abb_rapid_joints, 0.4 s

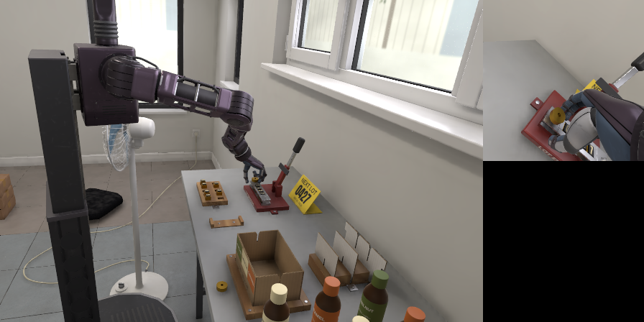R joints 79 22 -123 88 35 -60 111, 545 -80 57, 0 0 -100, 97 -24 0, 37, tips 13 15 104, 20 67 105, 5 61 105, -8 34 55, -18 32 50. Torso joints 807. Base. Camera -94 -1102 612, 46 81 -37, 88 -47 6
MoveAbsJ [79.1,22.2,-122.7,87.9,34.6,-59.5,111.5], vmax, fine, tool0;
g_MoveTo 36.8;
Set_thumb [12.8,14.9,104.5];
Set_index [19.7,67.2,105.2];
Set_middle [5.4,61.4,104.6];
Set_ring [-8.0,33.7,55.5];
Set_little [-17.8,32.5,50.2];
Set_torso [806.5];
Set_base [0.0,0.0,0.0];

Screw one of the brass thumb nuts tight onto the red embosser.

MoveAbsJ [78.8,24.3,-122.8,92.8,32.4,-62.2,113.6], vmax, fine, tool0;
g_MoveTo 33.4;
Set_thumb [12.9,15.0,104.5];
Set_index [19.0,59.2,105.1];
Set_middle [5.4,63.6,105.5];
Set_little [-17.2,32.4,49.7];
Set_base [0.1,0.1,0.0];
